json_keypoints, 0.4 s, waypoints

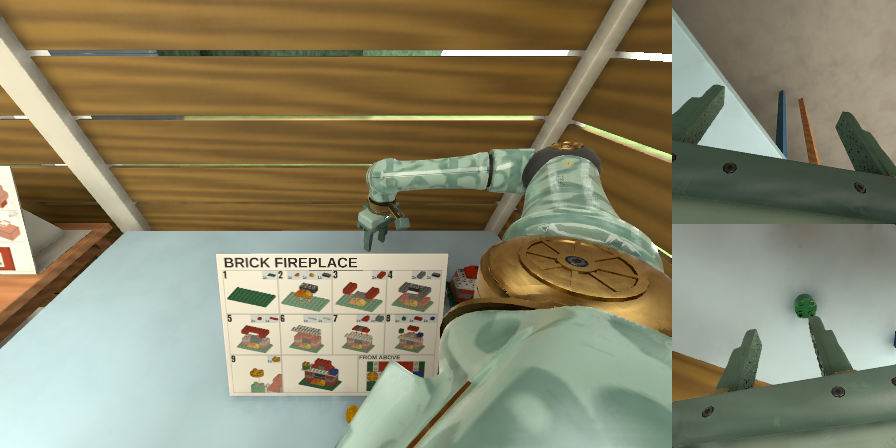R 379 -479 854, 1 0 -100, 15 99 0, 48. L 351 290 1009, 0 0 -100, 0 100 0, 110. Base. Head -48 40. Camera 155 -63 1308, 51 -57 -64, -74 -67 0
{"right": {"points": [377.9, -479.1, 974.0, 373.7, -512.7, 854.0, 383.6, -445.8, 854.0]}, "left": {"points": [350.2, 289.8, 1128.9, 350.5, 355.2, 1009.2, 351.1, 225.2, 1008.7]}, "base": [0.0, 0.0, 0.000], "head": [-0.839, 0.699]}

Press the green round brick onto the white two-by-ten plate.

{"right": {"points": [397.5, -453.6, 916.1, 387.7, -485.6, 796.0, 408.7, -421.3, 796.2]}, "left": {"points": [350.3, 289.9, 1128.8, 350.5, 355.3, 1009.0, 351.2, 225.3, 1008.6]}, "base": [0.0, -0.2, 0.000]}
